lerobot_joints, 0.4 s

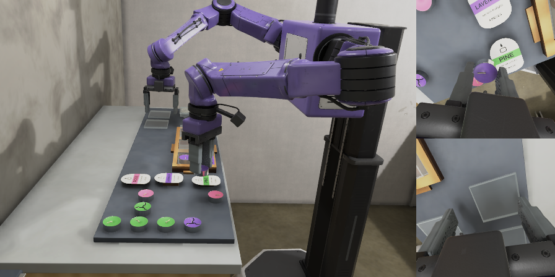R joints 116 34 47 93 -46 -75 -15, 538 -197 77, -1 0 -100, 99 -17 -1, 94. L joints 106 73 66 121 -61 -96 36, 426 297 85, 0 0 -100, -64 -77 0, 35. Torso joints 738. Base. Camera 494 1081 454, -10 -93 -36, -100 9 4
{"right_j1.pos": 116.0, "right_j2.pos": 34.5, "right_j3.pos": 47.0, "right_j4.pos": 92.7, "right_j5.pos": -46.2, "right_j6.pos": -75.0, "right_j7.pos": -14.9, "right_grip.pos": 100, "left_j1.pos": 105.7, "left_j2.pos": 73.0, "left_j3.pos": 66.1, "left_j4.pos": 120.8, "left_j5.pos": -61.4, "left_j6.pos": -96.4, "left_j7.pos": 36.0, "left_grip.pos": 38, "t1.pos": 737.8, "forward.pos": 0.0, "left.pos": 0.0, "turn_left.pos": 0.0}

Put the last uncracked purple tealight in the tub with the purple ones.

{"right_j1.pos": 110.4, "right_j2.pos": 34.3, "right_j3.pos": 48.1, "right_j4.pos": 87.1, "right_j5.pos": -48.9, "right_j6.pos": -73.3, "right_j7.pos": -25.7, "right_grip.pos": 100, "left_j1.pos": 102.1, "left_j2.pos": 50.2, "left_j3.pos": 69.4, "left_j4.pos": 115.2, "left_j5.pos": -60.5, "left_j6.pos": -91.2, "left_j7.pos": 50.3, "left_grip.pos": 35, "t1.pos": 740.9, "forward.pos": 0.0, "left.pos": 0.0, "turn_left.pos": 0.0}
